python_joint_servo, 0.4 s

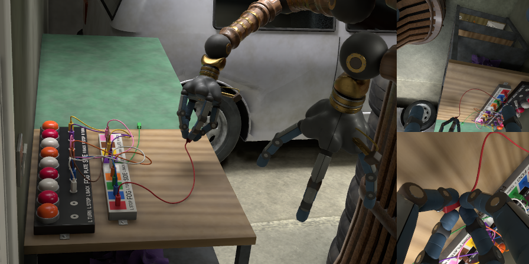R joints 91 80 -117 133 70 -44 35, 500 -284 115, 33 45 -83, 92 6 39, 10, tips 0 -21 179, 10 -3 179, -3 8 179, -22 1 179. L joints 98 97 -84 143 -75 78 102, 394 367 323, 5 -20 -98, 53 83 -15, 195, tips 0 110 179, 110 0 179, 0 -110 179, -110 0 179. Torso joints 452. Base. Camera 892 1336 885, -23 -88 -42, -97 21 10
right.servo_j([1.597, 1.399, -2.045, 2.324, 1.214, -0.768, 0.611])
right.gripper.move(0.010)
right.move_thumb(0.000, -0.021, 0.179)
right.move_index(0.010, -0.003, 0.179)
right.move_middle(-0.003, 0.008, 0.179)
right.move_ring(-0.022, 0.001, 0.179)
left.servo_j([1.716, 1.694, -1.470, 2.495, -1.304, 1.354, 1.783])
left.gripper.move(0.195)
left.move_thumb(0.000, 0.110, 0.179)
left.move_index(0.110, 0.000, 0.179)
left.move_middle(0.000, -0.110, 0.179)
left.move_ring(-0.110, 0.000, 0.179)
torso.move(0.452)
base.move(0.000, 0.000, 0.000)

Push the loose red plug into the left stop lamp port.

right.servo_j([1.679, 1.421, -2.129, 2.177, 1.365, -0.666, 0.334])
right.gripper.move(0.000)
right.move_thumb(0.000, -0.019, 0.177)
right.move_index(0.005, 0.000, 0.176)
right.move_middle(0.000, 0.003, 0.176)
right.move_ring(-0.018, 0.000, 0.177)
left.servo_j([1.715, 1.694, -1.472, 2.494, -1.306, 1.354, 1.784])
